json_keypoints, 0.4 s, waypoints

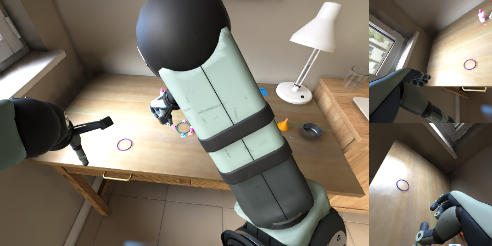R 504 -262 154, -1 1 -100, 99 16 0, 18, tips 14 18 91, 14 60 91, 5 36 63, -9 34 55. L 487 -14 236, 0 0 -100, -100 0 0, 81, tips 13 10 103, 18 -89 104, 3 -89 105, -11 -90 102. Camera 116 -51 616, 53 -42 -73, -62 -78 0
{"right": {"points": [505.0, -263.4, 274.1, 485.6, -265.2, 154.2, 522.9, -259.0, 154.0], "thumb": [13.8, 17.8, 90.6], "index": [13.9, 60.0, 91.5], "middle": [5.0, 36.5, 62.7], "ring": [-8.5, 33.8, 55.4]}, "left": {"points": [487.2, -14.7, 355.5, 436.7, -14.4, 235.6, 537.3, -14.4, 235.4], "thumb": [12.6, 10.3, 103.3], "index": [17.8, -89.0, 104.3], "middle": [3.4, -89.5, 105.3], "ring": [-10.6, -90.1, 102.1]}}

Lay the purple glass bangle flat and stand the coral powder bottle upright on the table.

{"right": {"points": [567.3, -182.7, 210.2, 550.6, -187.2, 90.2, 583.3, -177.9, 90.1], "thumb": [14.3, 21.2, 90.9], "index": [13.8, 57.0, 91.6], "middle": [4.8, 36.4, 63.0], "ring": [-8.5, 33.8, 55.3]}, "left": {"points": [487.5, -14.2, 355.3, 437.1, -14.0, 235.3, 537.7, -14.0, 235.2]}}
